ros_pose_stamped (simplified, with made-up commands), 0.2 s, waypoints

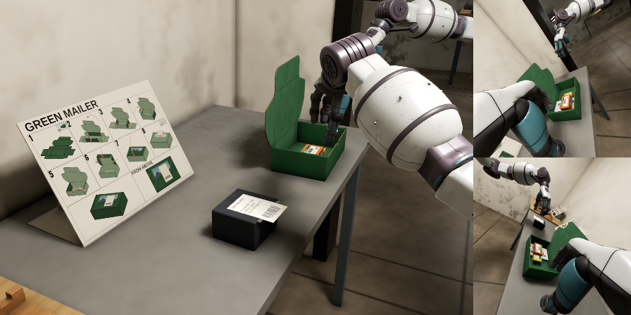R 656 -251 216, 13 13 -98, 44 88 17, 66, tips 22 17 153, 29 103 155, 6 104 154. L 665 241 212, 13 -15 -98, -42 89 -19, 72, tips 22 -12 153, 30 -104 155, 6 -104 154. Base. Camera 478 1266 596, 34 -84 -42, -93 -38 0
right_pose: {position: {x: 0.6556, y: -0.2507, z: 0.2164}, orientation: {x: 0.232, y: 0.969, z: 0.076, w: 0.048}}
right_gripper: {position: 0.0665}
right_thumb: {thumb_x: 0.0216, thumb_y: 0.0167, thumb_z: 0.1533}
right_index: {index_x: 0.0294, index_y: 0.1027, index_z: 0.1547}
right_middle: {middle_x: 0.0060, middle_y: 0.1044, middle_z: 0.1542}
left_pose: {position: {x: 0.6651, y: 0.2412, z: 0.2125}, orientation: {x: -0.222, y: 0.970, z: -0.086, w: 0.047}}
left_gripper: {position: 0.0724}
left_thumb: {thumb_x: 0.0218, thumb_y: -0.0115, thumb_z: 0.1530}
left_index: {index_x: 0.0297, index_y: -0.1044, index_z: 0.1548}
left_middle: {middle_x: 0.0058, middle_y: -0.1042, middle_z: 0.1544}
base: {forward: 0.0000, left: 0.0000, turn_left: 0.000}

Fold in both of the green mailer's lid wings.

right_pose: {position: {x: 0.6935, y: -0.2453, z: 0.2090}, orientation: {x: 0.108, y: 0.981, z: 0.139, w: 0.083}}
right_gripper: {position: 0.0708}
right_thumb: {thumb_x: 0.0218, thumb_y: 0.0118, thumb_z: 0.1533}
right_index: {index_x: 0.0294, index_y: 0.1042, index_z: 0.1547}
right_middle: {middle_x: 0.0060, middle_y: 0.1043, middle_z: 0.1552}
left_pose: {position: {x: 0.7049, y: 0.2311, z: 0.2056}, orientation: {x: -0.094, y: 0.982, z: -0.145, w: 0.077}}
left_gripper: {position: 0.0726}
left_thumb: {thumb_x: 0.0219, thumb_y: -0.0115, thumb_z: 0.1530}
left_index: {index_x: 0.0296, index_y: -0.1046, index_z: 0.1548}
left_middle: {middle_x: 0.0058, middle_y: -0.1046, middle_z: 0.1544}
base: {forward: -0.0001, left: 0.0001, turn_left: 0.000}
